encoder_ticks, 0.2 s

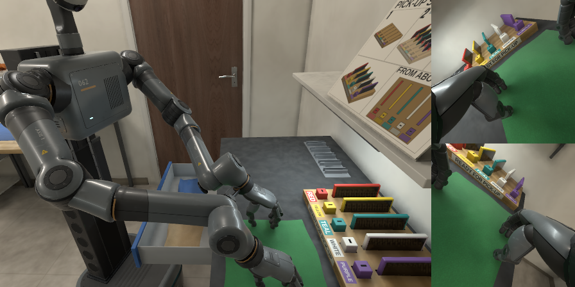R joints 46 34 -45 56 53 -42 7, 743 -251 820, 1 1 -100, 96 27 1, 40, tips 17 19 123, 26 75 125, 6 75 125, -15 75 121. L joints 57 -2 -61 41 13 -64 82, 688 -59 817, 1 -1 -100, -96 -29 -1, 40, tips 17 -18 123, 26 -75 125, 6 -75 125, -15 -75 121. Torso joints 690. Base. Camera 753 -622 1379, -31 84 -45, 94 33 -5
2573,2437,1540,2682,2646,1569,2132,40,17,19,123,26,75,125,6,75,125,-15,75,121,2693,2022,1351,2515,2191,1314,2975,40,17,-18,123,26,-75,125,6,-75,125,-15,-75,121,690,0,0,2048

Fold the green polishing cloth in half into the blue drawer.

2575,2431,1538,2670,2649,1575,2125,39,17,19,124,26,74,125,6,75,125,-16,75,121,2694,2016,1348,2500,2192,1324,2977,40,16,-18,123,26,-76,124,6,-75,125,-15,-75,121,690,0,0,2048
